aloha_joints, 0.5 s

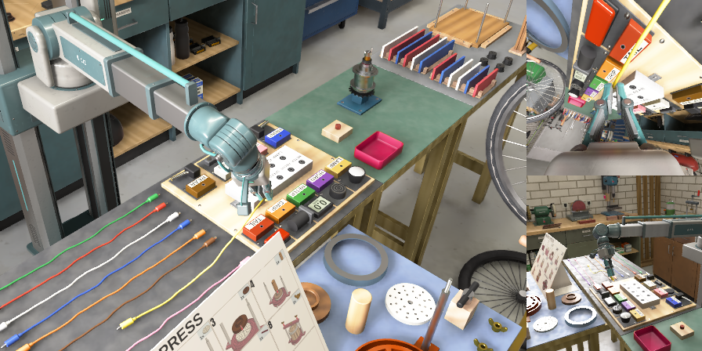R joints 7 94 141 108 29 -98 51, 749 20 104, -1 48 -88, -82 -50 -26, 5. Torso joints 624. Camera 1369 -743 960, -49 60 -63, 75 66 5
[0.126, 1.641, 0.141, 0.108, 0.499, -1.706, 0.887, 0.05, 0.624]

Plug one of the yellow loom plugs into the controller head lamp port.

[-0.201, 1.703, 0.099, 0.067, 0.067, -1.482, 0.771, 0.00, 0.624]
